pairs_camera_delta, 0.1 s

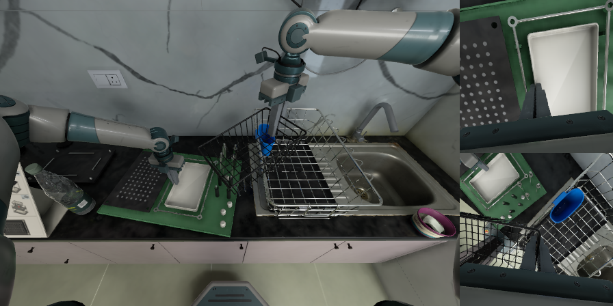R 138 -70 526, 0 69 72, 82 -42 40, 5. L -253 132 771, 0 69 72, 99 12 -12, 2. Base. Head 0 46. Camera 1527, 0 -69 -72

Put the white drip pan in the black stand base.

R: position x=+0 y=+0 z=-1 rotation rx=-0.3 ry=-0.1 rz=+0.1 grip=-5 | L: position x=+1 y=+0 z=+0 rotation rx=-0.1 ry=+0.1 rz=+0.0 grip=-2 | base forward=+0 left=+0 turn_left=+0.0 | head pan=-0.1 tilt=+0.0
